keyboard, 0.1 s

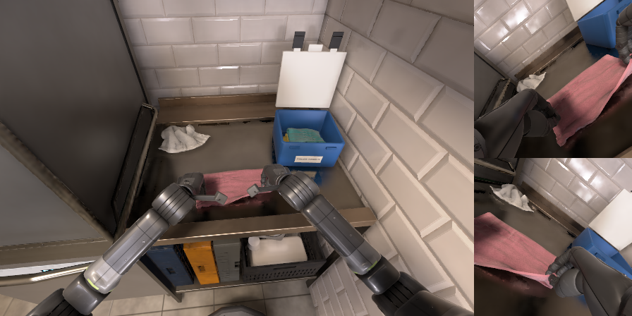R 100 567 416, -9 98 18, -11 -19 98, 0, tips 15 50 120, 24 55 126, 3 53 125, -13 48 122, -28 50 110. L -116 568 385, 6 98 19, 3 19 -98, 0, tips 15 -48 123, 22 -52 126, 5 -46 125, -12 -47 121, -27 -49 109. Base. Head -6 46. Camera 1476, 0 72 70, 100 0 0

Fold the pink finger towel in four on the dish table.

R> r3 w1 L> r3 w2 thumb -3 17 10 index 1 -9 5 middle -1 -6 3 ring 0 -2 0 little 1 -2 0
